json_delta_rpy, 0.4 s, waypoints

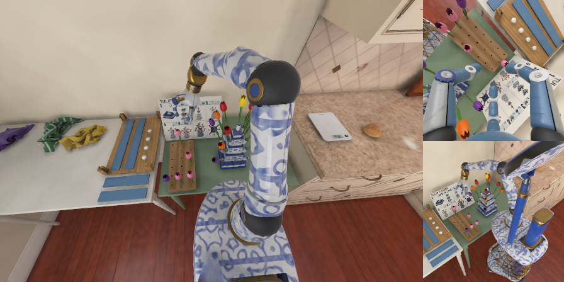R 499 242 375, -11 38 -92, 96 28 0, 50, tips 0 -33 146, 29 16 146, -29 17 146. Base. Camera 12 146 866, 57 -4 -82, -7 -100 0

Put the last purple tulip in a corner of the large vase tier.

{"arm": {"position": {"x": -114.6, "y": 66.5, "z": -62.6}, "rotation": {"roll": -4.1, "pitch": 1.2, "yaw": 3.6}, "thumb": {"thumb_x": 0.0, "thumb_y": 0.3, "thumb_z": -0.1}, "index": {"index_x": -0.2, "index_y": -0.1, "index_z": -0.1}, "middle": {"middle_x": -0.1, "middle_y": 0.1, "middle_z": 0.0}}, "base": {"forward": -0.1, "left": 0.0, "turn_left": 0.0}}
